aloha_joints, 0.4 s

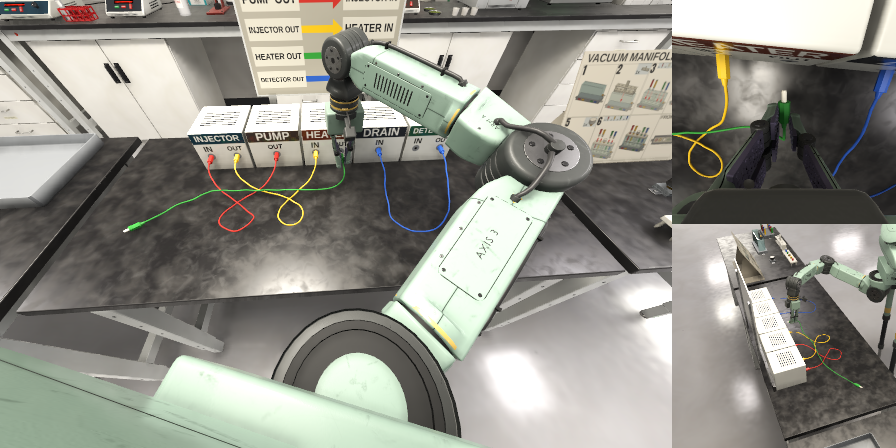R joints 36 106 -80 95 103 -95 39, 744 125 867, 8 2 -100, 38 -92 1, 12. Torso joints 531. Base. Head 14 53. Camera 229 18 1253, 59 14 -79, 24 -97 0
[0.631, 1.848, -1.404, 1.658, 1.805, -1.653, 0.672, 0.10, 0.531, 0.000, 0.000, 0.000, 0.240, 0.919]

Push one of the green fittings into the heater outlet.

[0.542, 1.836, -1.469, 1.505, 1.832, -1.686, 0.682, 0.00, 0.530, 0.000, 0.000, 0.000, 0.240, 0.917]
